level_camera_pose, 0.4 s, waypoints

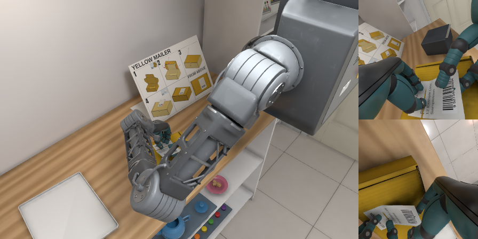R -25 829 704, -90 35 24, 22 87 -44, 20, tips 12 11 125, 17 47 124, 6 45 63, -10 43 56. L -69 839 772, 9 100 0, -51 5 -86, 16, tips 15 -31 124, 21 -62 125, 4 -62 125, -12 -63 122. Base. Camera 1794, -1 68 74, 100 1 0
R494707426410535524522587456020t500500500i500500500m500500500r500500500 L483710443509600500449505414016t500500500i500500500m500500500r500500500 B500500500

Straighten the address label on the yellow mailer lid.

R495707425409535524522587456020t500501500i499505501 L483711443509600500449504414016t501500500m500499501 B499500500
